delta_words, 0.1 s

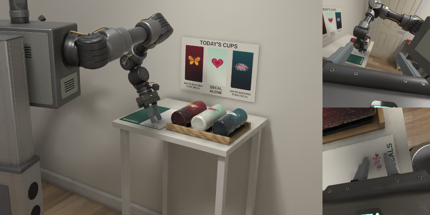R -17 627 1747, 39 88 -26, -56 0 -83, 37. L -455 297 1879, 88 7 -47, -47 -2 -88, 110. Base. Camera 640, 0 31 95, 100 -1 0

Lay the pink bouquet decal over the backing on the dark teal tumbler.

R right 2 up 11 near 1 close 3 B500500500
